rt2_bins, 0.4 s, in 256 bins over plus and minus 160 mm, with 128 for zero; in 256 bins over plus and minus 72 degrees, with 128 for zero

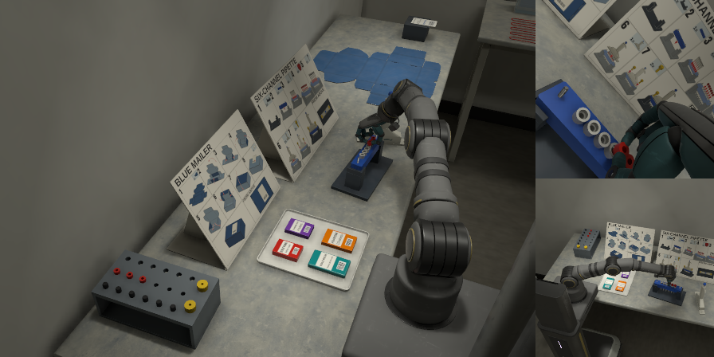R 308 -544 115, -14 -6 -99, 99 -11 -13, 4, tips 14 26 90, 15 49 91, 5 37 53. Base. Camera 104 736 991, 30 -72 -63, -92 -40 2

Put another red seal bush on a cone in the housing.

0 130 127 126 127 123 128 255 128 128 128 128 128 128 128 128 128 128 128 128
